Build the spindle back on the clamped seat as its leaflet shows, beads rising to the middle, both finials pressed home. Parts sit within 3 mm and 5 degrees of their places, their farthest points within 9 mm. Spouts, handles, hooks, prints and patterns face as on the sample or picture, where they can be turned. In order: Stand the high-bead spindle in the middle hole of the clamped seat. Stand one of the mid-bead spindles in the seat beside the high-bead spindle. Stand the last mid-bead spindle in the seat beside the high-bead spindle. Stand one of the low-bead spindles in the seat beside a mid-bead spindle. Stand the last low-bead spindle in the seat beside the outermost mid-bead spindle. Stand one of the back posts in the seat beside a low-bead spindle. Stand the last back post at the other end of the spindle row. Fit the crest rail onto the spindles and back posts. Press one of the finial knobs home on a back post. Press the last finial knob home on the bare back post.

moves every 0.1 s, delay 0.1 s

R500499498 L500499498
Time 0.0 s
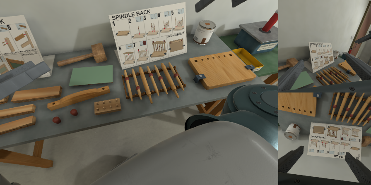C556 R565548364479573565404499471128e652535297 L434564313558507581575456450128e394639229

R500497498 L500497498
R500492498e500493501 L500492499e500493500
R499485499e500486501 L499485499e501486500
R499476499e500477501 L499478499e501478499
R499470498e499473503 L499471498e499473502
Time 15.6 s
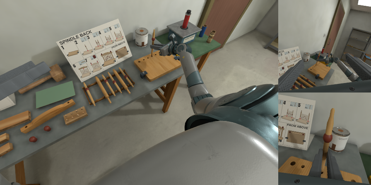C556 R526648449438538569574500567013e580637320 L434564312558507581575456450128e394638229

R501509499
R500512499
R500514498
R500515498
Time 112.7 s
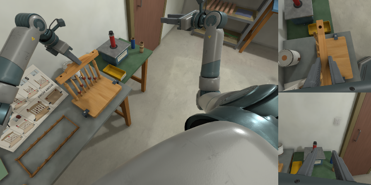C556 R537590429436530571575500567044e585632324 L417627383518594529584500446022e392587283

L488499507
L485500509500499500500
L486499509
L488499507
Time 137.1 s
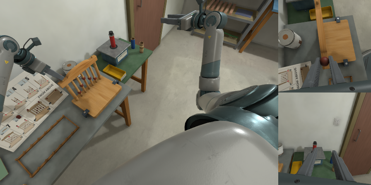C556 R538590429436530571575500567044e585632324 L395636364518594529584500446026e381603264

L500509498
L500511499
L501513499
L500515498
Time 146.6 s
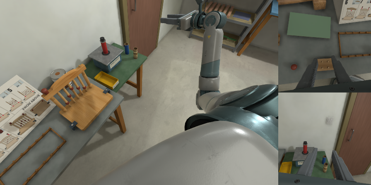C556 R537590430436530571575500567044e585632326 L332665200480595526543484589042e408617127

L478545440491476506500
L478542445492476506500
L480536451493478505500
L485528463494482504500
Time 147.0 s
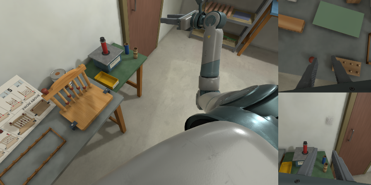C556 R537590430436530571575500567044e585632326 L324680181470595511519495598042e415622128

L490519474496487503500
hold
hold
L500500498499499501500
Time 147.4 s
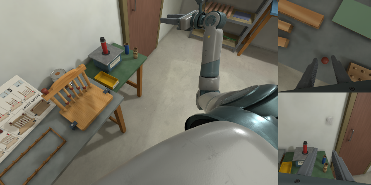C556 R537590430436530571575500567044e585632326 L321686173466594502505499600042e417624129

hold
hold
L500500500
L501507501
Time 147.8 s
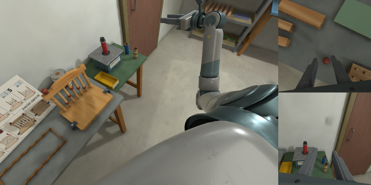C556 R537590430436530571575500567044e585632326 L320686173466594501505500600042e417624129

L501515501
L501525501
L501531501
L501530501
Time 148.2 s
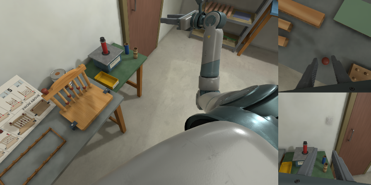C556 R537590430436530571575500567044e585632326 L320691173466594501505500600042e418627131

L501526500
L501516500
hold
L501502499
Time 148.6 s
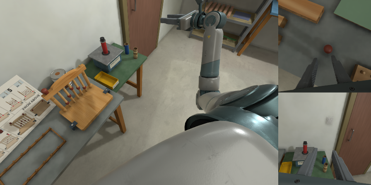C556 R537590430436530571575500567044e585632326 L321700174466594501505500600042e419629133

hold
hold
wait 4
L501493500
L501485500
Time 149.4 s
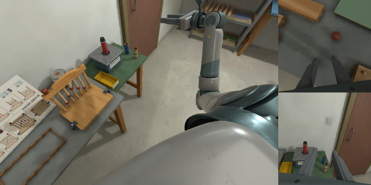C556 R537590430436530571575500567044e585632326 L321700174466594501505500600042e419629133

L501472499
L499464500
L490465507
L478473515
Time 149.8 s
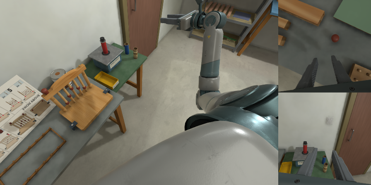C556 R537590430436530571575500567044e585632326 L319689175466594501505500600042e417626131

L464486525e462500522
L456497530
L459508528501500500500
L469515521
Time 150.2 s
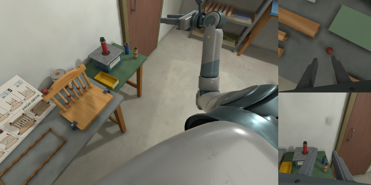C556 R537590430436530571575500567044e585632326 L306689184466594502505500600042e404626139

L483523512
L493527505
L499528502
L500524500
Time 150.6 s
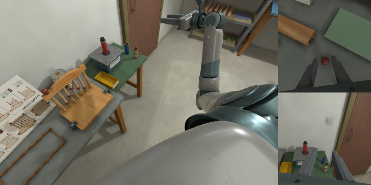C556 R537590430436530571575500567044e585632326 L303696186466594502505499600042e401628144

L501515500
hold
hold
L501500499
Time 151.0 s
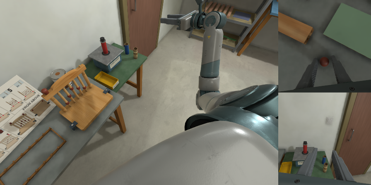C556 R537590430436530571575500567044e585632326 L303700186466594502505499600042e401629145

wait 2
L500499500500500500460
L500499500500500500460
L500499500500500500460
L501499499500500500490
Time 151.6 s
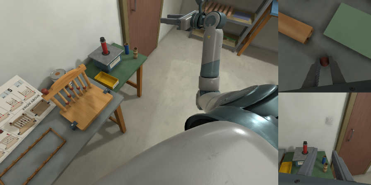C556 R537590430436530571575500567044e585632326 L303700186466594502505499600026e401629145

L501494499500500500490
L501486499500500500490
L502473506500501500500
L506462519500505500500
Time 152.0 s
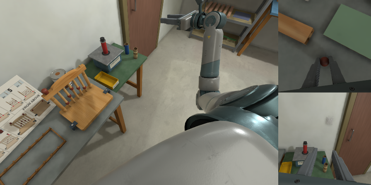C556 R537590430436530571575500567044e585632326 L303695187466594502505500600026e401628144

L510457536500509500500
L516461551500513500500
L519467562500516500500e484499512
L520471568500517500500
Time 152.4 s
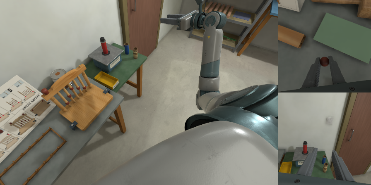C556 R537590430436530571575500567044e585632326 L307684201466594506517500599026e397626144

L519473570501518500500
L519473570501517499500
L518473570501517499500
L518472570501516499500
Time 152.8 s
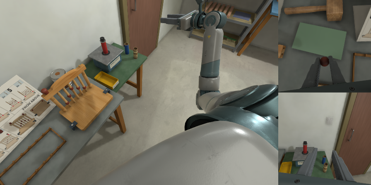C556 R537589430436530571575500567044e585632326 L313675224468594512536500593026e390625152

L517472570500516500500
L516472570500516500500e473499542
L517472570500516500500
L517472570501515500500
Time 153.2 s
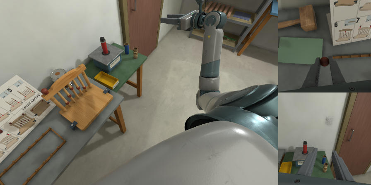C556 R537590430437530571575500567044e585632325 L319666250471594518554501584026e381625164

L518472570501515500500
L518472570501515500500e473491550
L518472570501516499500e472485550
L518472569501516499500
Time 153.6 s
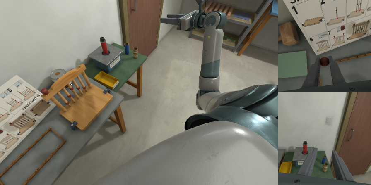C556 R537590430437530571575500567044e585632325 L324658270474594522566501575026e372622180

L519472569501516499500
L521473569501516500500e480483556
L522473569501516500500e482482557
L522473568501516500500e487483559
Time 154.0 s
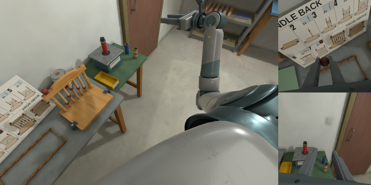C556 R537590430437530571575500567044e585632325 L331650293479594526578500562026e365617198

L523474568501517500500
L525475568501517500500
L527475568500517500500e495478561
L528476568500517500500e497475560
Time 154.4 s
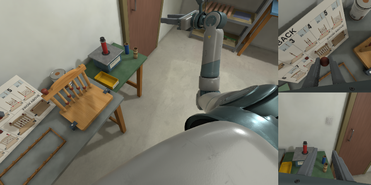C556 R538590430437530571575500567044e585632325 L339641318485594530590500544026e363612218

L529476567501518500500e501475560
L531478566501519500500e508479561
L533479565501519500500
L536480564501519500500
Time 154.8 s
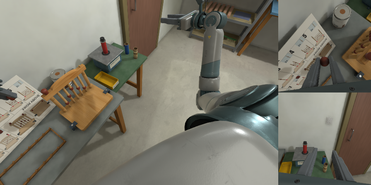C556 R538590430437530571575500567044e585632325 L348635337491594532596500527026e365604238

L539481563501520500500
L542483562501521501500
L546486559501521501500
L550489557501522500500e529479555
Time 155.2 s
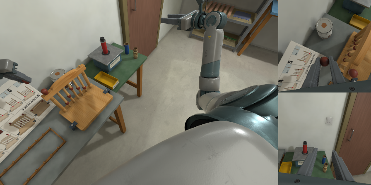C556 R538590429437530571575500567044e585632324 L361629358499594534600500504026e370597256

L554493553501523500500e533482553
L558496549501524500500
L562501543501524500500
L566504537501524500500
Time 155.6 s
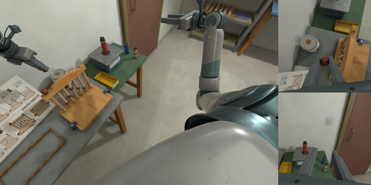C556 R538590429437530571575500567044e585632324 L380628375508594533597500477026e381591272

L567509528500524500500
L566512521500523500500
L557513513500519500500
L543510508501514500500e523504514
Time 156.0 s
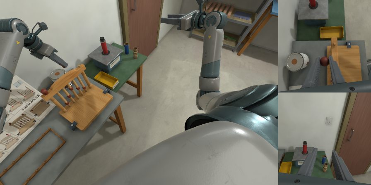C556 R538590429436530571575500567044e585632324 L401632384516594530588500453026e391589281

L527506503501509500500e516504509
L513503500
hold
L501500498500500499500
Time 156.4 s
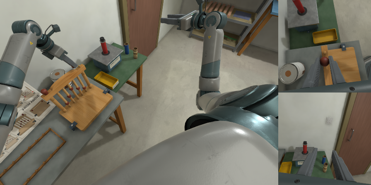C556 R537590429436530571575500567044e585632324 L408634385518594529584501446026e394591282

L500499498
hold
L501499499
L504499504
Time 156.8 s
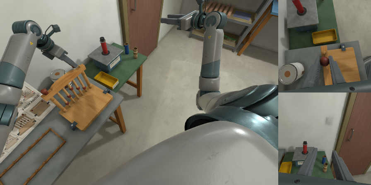C556 R537590429436530571575500567044e585632324 L408634385519594529584500446026e394591283

L508500509
L511501513
L512502514
L508503510
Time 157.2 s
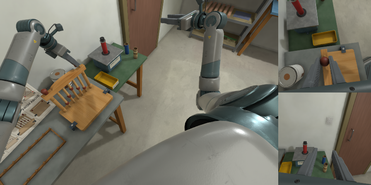C556 R537590429436530571575500567044e585632324 L411635389519594528584499446026e398589286

L504503505
L501506500
L499508498
L500510498
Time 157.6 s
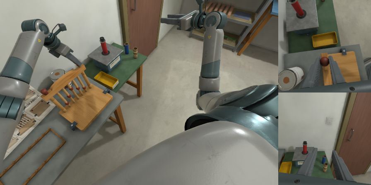C556 R537590429436530571575500567044e585632324 L412637391519594529584500446026e400589287

L500510499
L500512499
L500514498
L500516497
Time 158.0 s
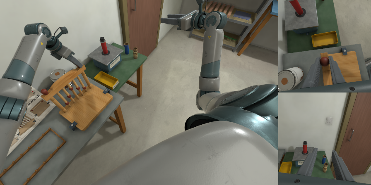C556 R537590429436530571575500567044e585632324 L412640391519594529584500446026e400590287

L499521497
L499522497
hold
hold
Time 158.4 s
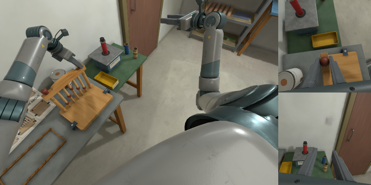C556 R537590430436530571575500567044e584632325 L412642392519593530584500446026e400591287

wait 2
L499505497
L500500497
L500498498
L500497498
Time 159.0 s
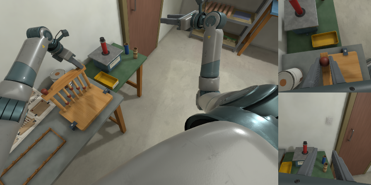C556 R537590430436530571575500567044e584632325 L412643391519594530584500446026e400591287

hold
hold
hold
L500501498
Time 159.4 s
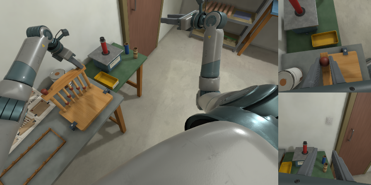C556 R537590429436530571575500567044e585632324 L412642391519594529584500446026e400591286

L499505498
L499503499
L499500498500500500516
hold
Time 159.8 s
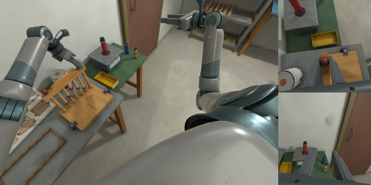C556 R537590429436530571575500567044e585632324 L412643391519594529584500446026e400591287

hold
hold
L500496498
L500490498
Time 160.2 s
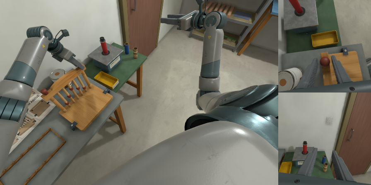C556 R537590429436530571575500567044e585632324 L412643391519594529584500446042e400591286

L500480497
L501463494e497489503
L502450487500500500518
L506446471
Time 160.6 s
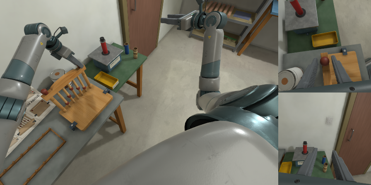C556 R537590429436530571575500567044e585632324 L412636390519594529584500446047e399588286

L509452454
L511462441
L512470438
L510479446e472507475
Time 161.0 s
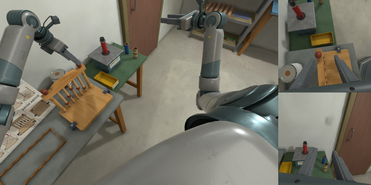C556 R537590429436530571575500567044e585632324 L415620377518594530585501447060e389592278

L509486459e475498481
L505493475e482494488
hold
hold
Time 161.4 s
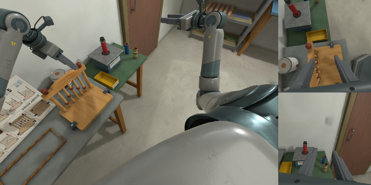C556 R537589429436530571575500567044e585632325 L417616365518594530585501447060e382592273

hold
hold
hold
hold
hold
